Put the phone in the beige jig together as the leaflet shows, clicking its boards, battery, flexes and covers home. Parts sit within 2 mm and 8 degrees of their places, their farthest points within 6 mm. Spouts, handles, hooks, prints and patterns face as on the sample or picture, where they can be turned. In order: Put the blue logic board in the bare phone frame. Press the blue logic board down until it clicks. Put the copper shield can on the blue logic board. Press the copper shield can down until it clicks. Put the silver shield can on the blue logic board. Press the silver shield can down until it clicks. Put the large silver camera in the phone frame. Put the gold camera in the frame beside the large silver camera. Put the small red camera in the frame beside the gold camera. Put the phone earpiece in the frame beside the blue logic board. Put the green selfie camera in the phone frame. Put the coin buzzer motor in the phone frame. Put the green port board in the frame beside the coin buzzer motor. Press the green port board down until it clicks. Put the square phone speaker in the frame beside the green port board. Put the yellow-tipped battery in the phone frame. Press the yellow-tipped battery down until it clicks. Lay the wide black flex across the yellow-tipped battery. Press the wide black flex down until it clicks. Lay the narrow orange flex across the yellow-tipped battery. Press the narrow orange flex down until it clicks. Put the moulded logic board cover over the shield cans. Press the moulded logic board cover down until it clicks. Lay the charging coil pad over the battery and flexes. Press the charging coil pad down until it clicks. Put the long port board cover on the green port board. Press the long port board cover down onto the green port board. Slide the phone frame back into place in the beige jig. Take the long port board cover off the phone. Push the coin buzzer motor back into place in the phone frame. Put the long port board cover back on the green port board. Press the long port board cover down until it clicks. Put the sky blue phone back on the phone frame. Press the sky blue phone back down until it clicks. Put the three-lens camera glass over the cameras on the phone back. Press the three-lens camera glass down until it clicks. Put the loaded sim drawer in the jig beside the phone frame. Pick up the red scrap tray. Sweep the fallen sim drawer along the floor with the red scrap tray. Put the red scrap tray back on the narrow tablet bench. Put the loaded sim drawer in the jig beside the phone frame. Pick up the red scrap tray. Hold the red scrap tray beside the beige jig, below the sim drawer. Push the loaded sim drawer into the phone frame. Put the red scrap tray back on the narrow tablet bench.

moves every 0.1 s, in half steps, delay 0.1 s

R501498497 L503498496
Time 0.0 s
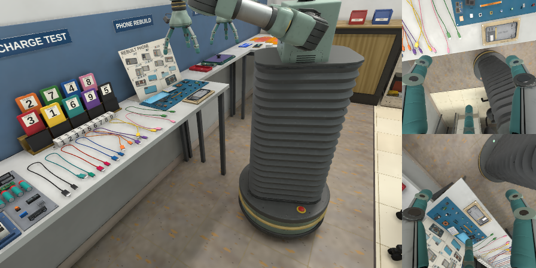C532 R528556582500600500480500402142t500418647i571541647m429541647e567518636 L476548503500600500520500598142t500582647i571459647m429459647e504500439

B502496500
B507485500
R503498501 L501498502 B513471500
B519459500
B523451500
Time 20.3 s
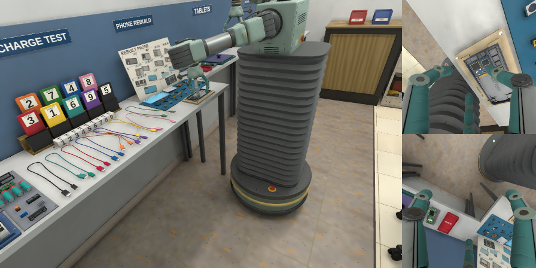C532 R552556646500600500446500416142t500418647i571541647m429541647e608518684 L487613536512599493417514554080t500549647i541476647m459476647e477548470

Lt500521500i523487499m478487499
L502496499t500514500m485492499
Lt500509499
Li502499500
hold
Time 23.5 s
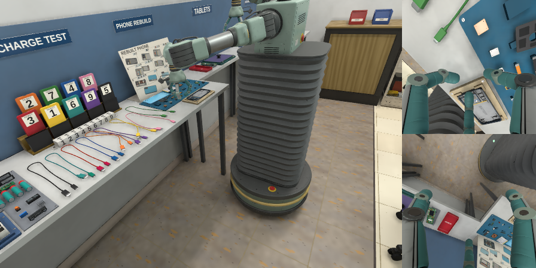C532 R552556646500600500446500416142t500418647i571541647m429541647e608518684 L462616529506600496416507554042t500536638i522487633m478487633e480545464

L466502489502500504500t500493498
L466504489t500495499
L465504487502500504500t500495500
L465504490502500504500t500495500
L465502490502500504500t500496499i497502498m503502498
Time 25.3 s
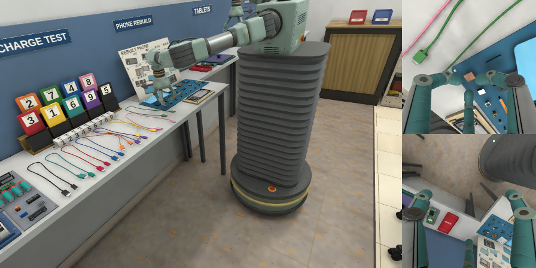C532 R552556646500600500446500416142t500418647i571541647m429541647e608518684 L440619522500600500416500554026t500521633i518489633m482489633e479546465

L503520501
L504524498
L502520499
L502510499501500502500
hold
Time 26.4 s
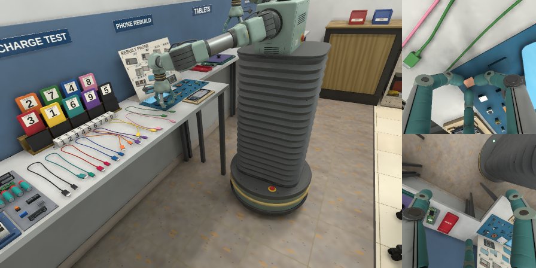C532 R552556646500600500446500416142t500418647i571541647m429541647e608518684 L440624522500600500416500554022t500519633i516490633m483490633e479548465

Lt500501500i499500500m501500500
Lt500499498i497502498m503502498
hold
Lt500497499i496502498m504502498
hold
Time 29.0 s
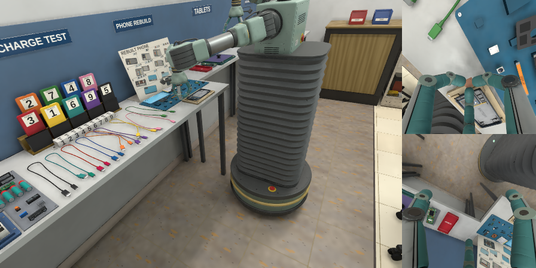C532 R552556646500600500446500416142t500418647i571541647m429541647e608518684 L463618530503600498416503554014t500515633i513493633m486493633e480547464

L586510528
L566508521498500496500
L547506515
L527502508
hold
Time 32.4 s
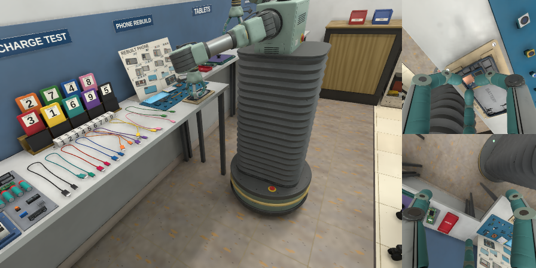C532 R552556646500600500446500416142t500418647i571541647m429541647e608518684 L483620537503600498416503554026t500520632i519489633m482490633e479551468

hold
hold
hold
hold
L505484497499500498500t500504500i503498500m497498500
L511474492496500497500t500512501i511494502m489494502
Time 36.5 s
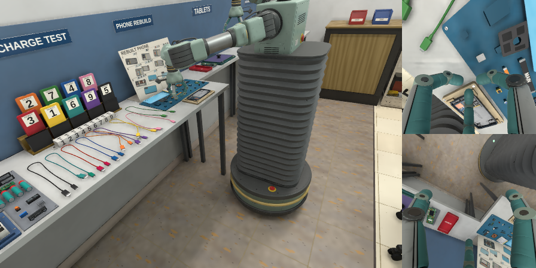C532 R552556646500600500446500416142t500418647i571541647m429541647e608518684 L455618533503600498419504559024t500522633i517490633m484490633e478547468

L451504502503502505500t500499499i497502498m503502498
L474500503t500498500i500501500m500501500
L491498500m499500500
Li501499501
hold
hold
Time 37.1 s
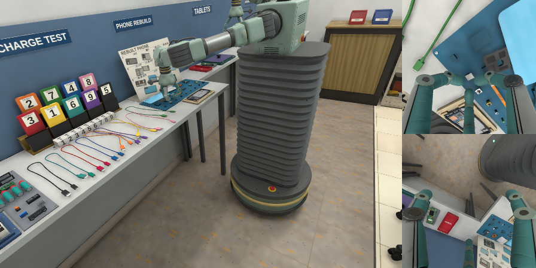C532 R552556646500600500446500416142t500418647i571541647m429541647e608518684 L446619533501600500420500560021t500519633i516491633m484491632e477547471

L502498499
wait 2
L503510501
L503520501
L502526499
L500520500501498502500
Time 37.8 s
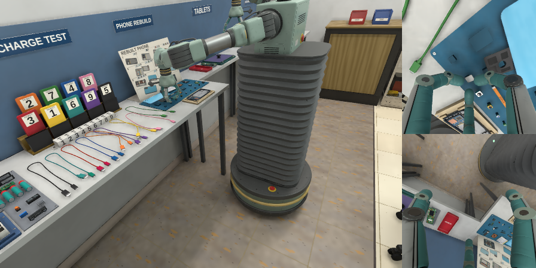C532 R552556646500600500446500416142t500418647i571541647m429541647e608518684 L446622534501600500420500560021t500519633i516490633m483491632e477548471

L502512499
hold
hold
hold
Lt500495500i496503500m504502500
hold
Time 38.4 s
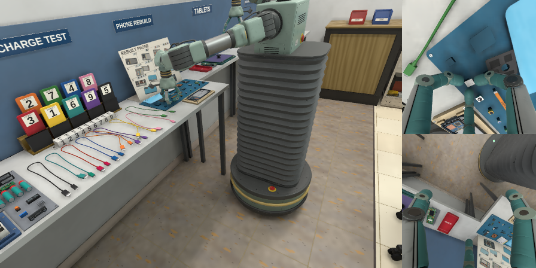C532 R552556646500600500446500416142t500418647i571541647m429541647e608518684 L446624534500600500419500559021t500519633i516490633m483491632e477550472

Lt500495500i495503500m504502500
Lt500495500i495503500m504502500
Lm504502500
Lt500500499i498501498m501501499
Lt500499498i496502497m503502497
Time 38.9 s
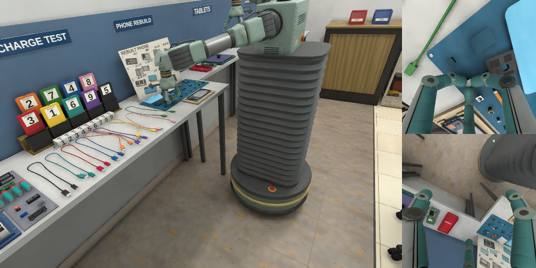C532 R552556646500600500446500416142t500418647i571541647m429541647e608518684 L446624533500600500419500559010t500512634i511494634m488493634e477549472

Li497502497
Li497501498m503501498
hold
hold
L501494502
L501492502t500499499
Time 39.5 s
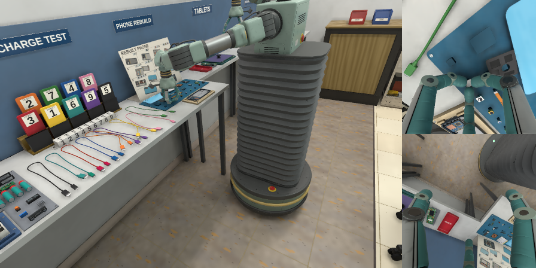C532 R552556646500600500446500416142t500418647i571541647m429541647e608518684 L446624533500600500419500559010t500512632i511494633m488493633e477550472

L502486499
L502480499
L502476499
L502476499
L504482498
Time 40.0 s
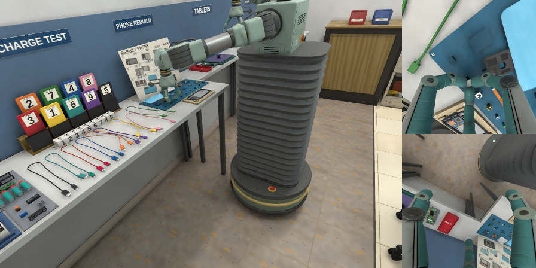C532 R552556646500600500446500416142t500418647i571541647m429541647e608518684 L446622534500600500419500559010t500512632i511494633m488493633e477548471

hold
hold
hold
L517496502
L532494505500498500500
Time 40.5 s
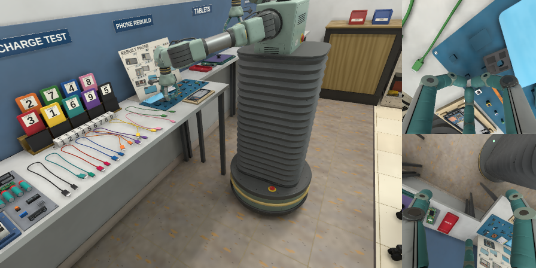C532 R552556646500600500446500416142t500418647i571541647m429541647e608518684 L446619534500600500419500559010t500512632i511494633m488493633e477547471

L557492508
L573492512500496500500
L591496516500494500500
L599500519500494500500
L598504517499494498500
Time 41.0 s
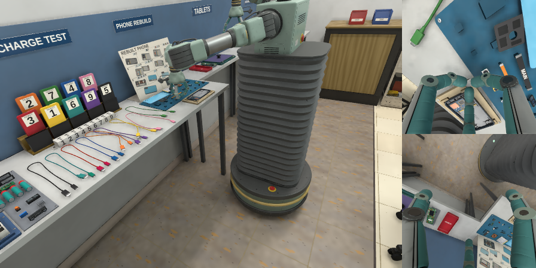C532 R552556646500600500446500416142t500418647i571541647m429541647e608518684 L461618536500600500418499557010t500512632i511494633m488493633e478548469

L586506515
L566508512500496500500
L548506508
L527502503
hold
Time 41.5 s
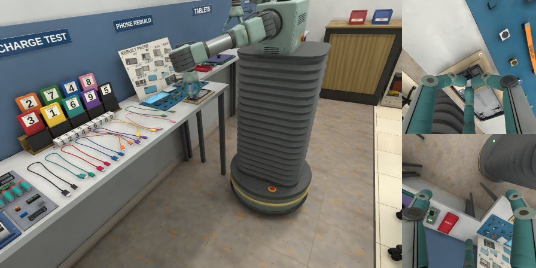C532 R552556646500600500446500416142t500418647i571541647m429541647e608518684 L477620540499600500416499554010t500512632i511494633m488493633e478551470

hold
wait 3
Li497502498
hold
hold
L502504499
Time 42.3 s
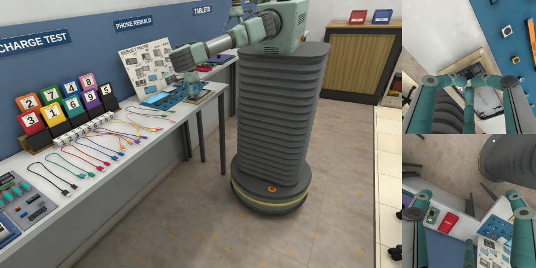C532 R552556646500600500446500416142t500418647i571541647m429541647e608518684 L478620540500600500416500554010t500513632i511494633m488494632e478551470

L500510500
L501512502
L501508502
L502504499
L502500499
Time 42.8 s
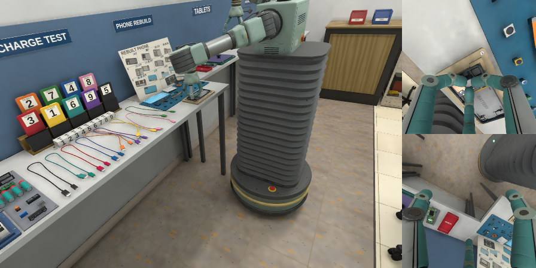C532 R552556646500600500446500416142t500418647i571541647m429541647e608518684 L478623540500600500416500554010t500513632i511494633m488494632e478552470

hold
hold
Lt500499500i499501499m501500499
Lt500499500i499500500m500500501
Lt500502500i501499500m499499500
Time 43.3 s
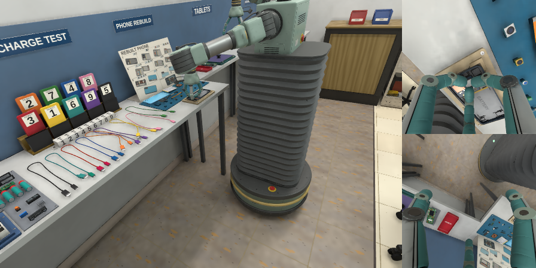C532 R552556646500600500446500416142t500418647i571541647m429541647e608518684 L478623540500600500416500554010t500513633i511494633m488494632e478553470

Lt500503500i503498500m497498500
Lt500505500i504498500m496498500
Li504498500m496498500
Lm499499500
Li503498501
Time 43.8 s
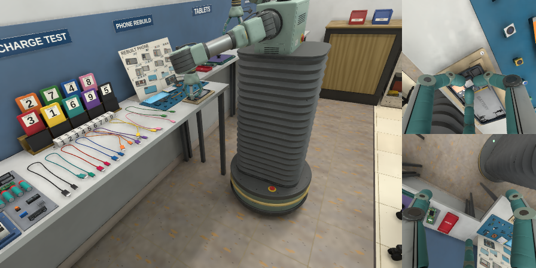C532 R552556646500600500446500416142t500418647i571541647m429541647e608518684 L478623540500600500416500554019t500517633i515492632m484491633e478553470

L502494499
L502486499
L502476499
L502470499
L502474499i499500500
hold
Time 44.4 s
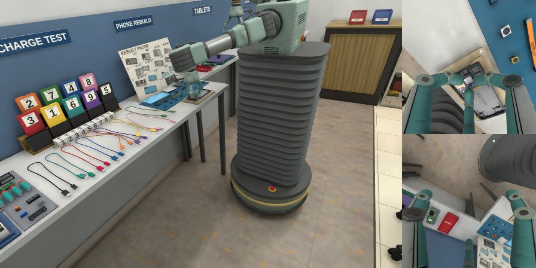C532 R552556646500600500446500416142t500418647i571541647m429541647e608518684 L478620540500600500416500554020t500518633i517491633m484491632e478551470

hold
hold
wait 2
L507482496499500498500t500509500i507496500m493496500
L511472492498500496500t500516502i514492503m486491503
L524472485495500491500t500517508i521488513m479488513
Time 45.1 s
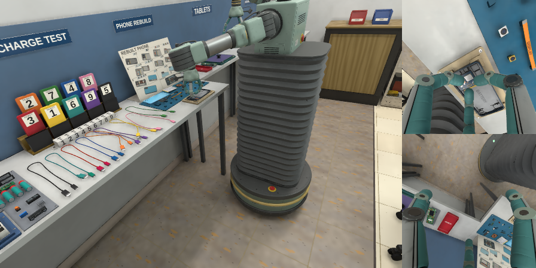C532 R552556646500600500446500416142t500418647i571541647m429541647e608518684 L478617540500600500416500554023t500520633i517490633m483491632e478550470

L534486479493500488500t500519513i518490513m482490513
L541496475491500487500t500513511m489494509
L540502473491500487500
L531508478492500490500
L520512487496500493500
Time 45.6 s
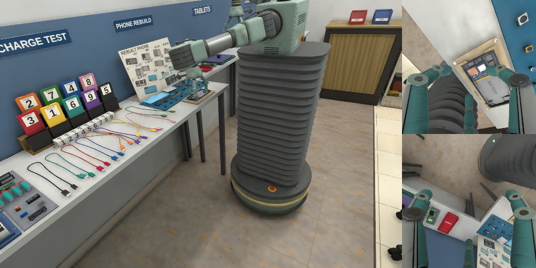C532 R552556646500600500446500416142t500418647i571541647m429541647e608518684 L486614535508599494416510554073t500544647i539478646m461478646e478548468

L511516494
L505516497
L502516499
L504518498
L505522497
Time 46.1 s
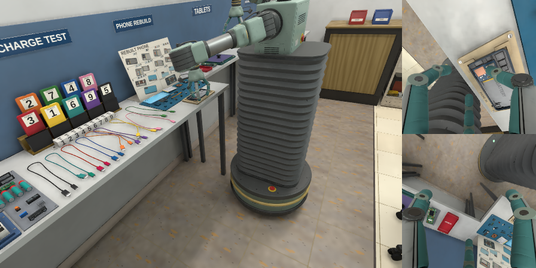C532 R553556646500600500446500416142t500418647i571541647m429541647e608518684 L488617533511599493417513554073t500543646i539478646m461478646e479550468

L505524497t500503501
L507524496
L506520494t500505502
L506510494t500507502
L507496496t500507503
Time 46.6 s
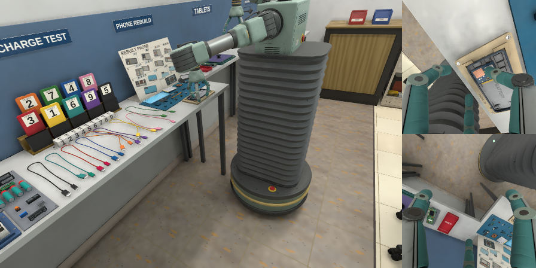C532 R553556646500600500446500416142t500418647i571541647m429541647e608518684 L487618534508600495416509553071t500541645i539478646m461478646e479551467

L505486497t500507503
L502478499t500506502
Lt500504501
L502488499t500499499
Lt500497499
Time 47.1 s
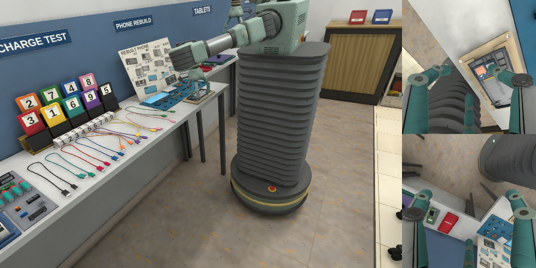C532 R552556646500600500446500416142t500418647i571541647m429541647e608518684 L488616533511599493417513554077t500549648i539478646m461478646e479549468

Lt500496499
hold
L500496500t500496498i496502497m505502495
L494490501t500491492i490506487m512506486
L482484505501498502500t500489488i489506486m511506487
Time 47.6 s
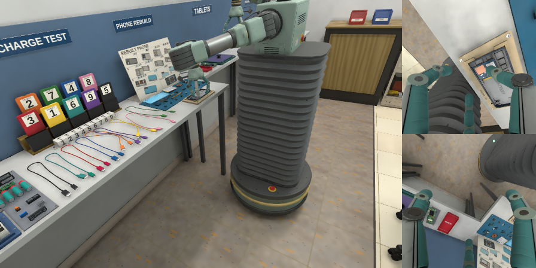C532 R552556646500600500446500416142t500418647i571541647m429541647e608518684 L488615533512599493417514554068t500543646i537479645m464479644e479549468

L460488510503498505500t500489488i490505490m509506491
L441498514504498507500t500491493i490505496m509506497
L427506517504498507500i490505499m511506499
L421510518505496509500t500496499i490506500m509505500
L418510520505496509500t500495500i496503500m504502500
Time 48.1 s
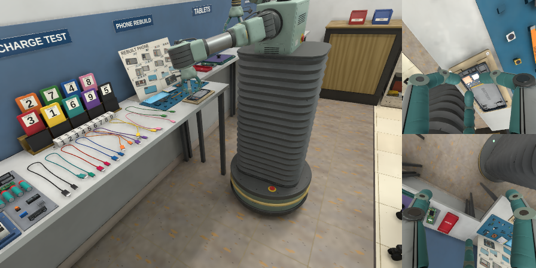C532 R552556646500600500446500416142t500418647i571541647m429541647e608518684 L476615536508600495415509552033t500528633i520488632m481489632e478548469

L419510519505496509500t500494500i497502500m502501500
L424510519505498509500t500494500m501501500
L430510518505498509500t500495500
L444508515504498507500t500496500
L459504509503498505500t500499499i497502499m503501499
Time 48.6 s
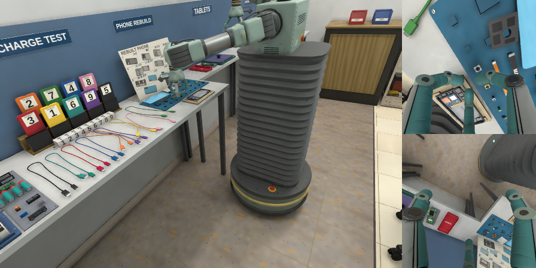C532 R552556646500600500446500416142t500418647i571541647m429541647e608518684 L457618541502600499414502551022t500520633i516491632m484491632e476549474

L480500504t500498500i499500500m500500501
Lt500498499i497501499m502501499
L500498500501500502500t500499500i501499500m499500500
Lm499500500
hold
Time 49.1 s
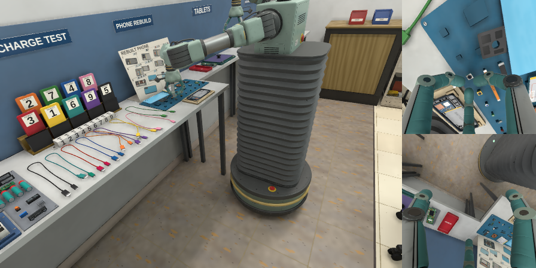C532 R552556646500600500446500416142t500418647i571541647m429541647e608518684 L453618542500600500413500550017t500517632i514492632m486492632e475549476

Li501500501
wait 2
L504508498
L504520498
L502524499
L502520499
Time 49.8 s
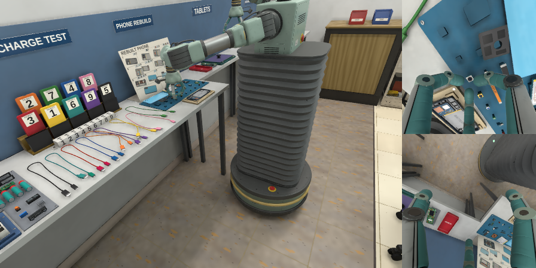C532 R552556646500600500446500416142t500418647i571541647m429541647e608518684 L453621542500600500413500550020t500518632i516491633m485492632e476550476

L502510499
hold
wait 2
Lt500495500i495503499m504502500
hold
Li495503500m504502500
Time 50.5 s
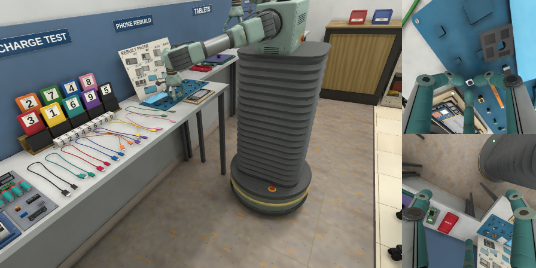C532 R552556646500600500446500416142t500418647i571541647m429541647e608518684 L453623542500600500413500550019t500518632i516491633m485492632e476552476

Lt500496500i496502500m504502500
Lt500496500i496502500m504502500
Lt500499499i498501498m502501498
Lt500499497i496502496m504502496
hold
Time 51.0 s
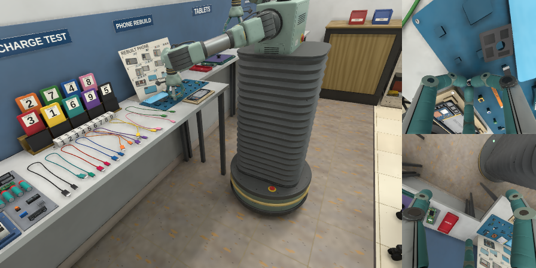C532 R552556646500600500446500416142t500418647i571541647m429541647e608518684 L453623542500600500413500550010t500512633i511493634m488493634e476551476

Lt500498498
Lt500498499
hold
hold
L502494499
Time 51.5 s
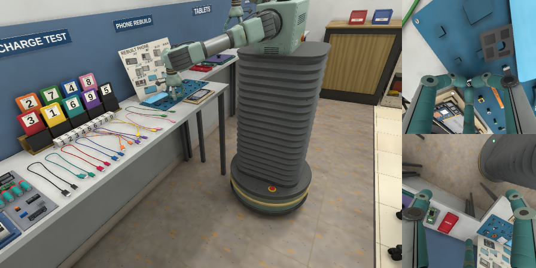C532 R552556646500600500446500416142t500418647i571541647m429541647e608518684 L453623542500600500413500550010t500513632i511494633m488494632e476552476

L502492499
L502486499
L502480499
L502476499
L502476499
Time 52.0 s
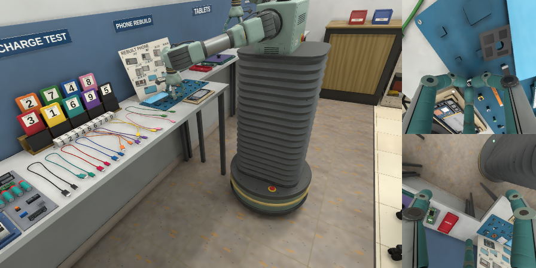C532 R552556646500600500446500416142t500418647i571541647m429541647e608518684 L453622542500600500413500550010t500513632i511494633m488494632e476551476

L502482499
hold
hold
hold
L515498499
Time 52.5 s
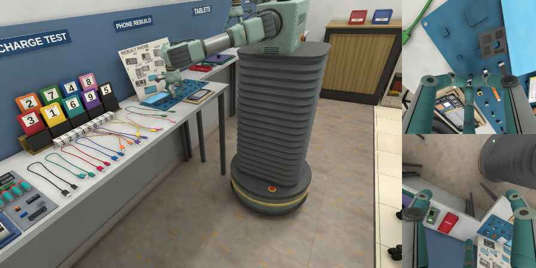C532 R552556646500600500446500416142t500418647i571541647m429541647e608518684 L453618542500600500413500550010t500513632i511494633m488494632e476549476

L530496497
L551496493500504500500
L563498490
L569502489500506500500
L567504493
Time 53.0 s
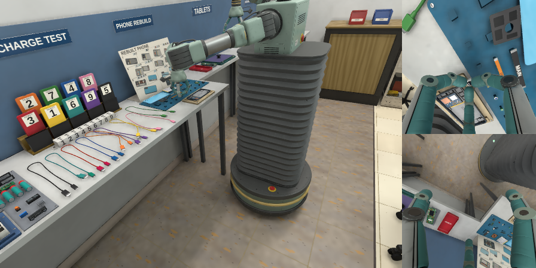C532 R552556646500600500446500416142t500418647i571541647m429541647e608518684 L462618541500600500414500552010t500513632i511494633m488494632e477549473

L556504494500504500500
L541504496
L523500496500502500500
hold
L504498498
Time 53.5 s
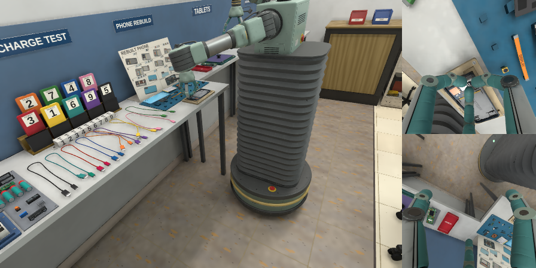C532 R552556646500600500446500416142t500418647i571541647m429541647e608518684 L472620540500600500416500554010t500513632i511494633m488494632e478551470

hold
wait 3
L502504499
L502510499
L502512499
L500508500
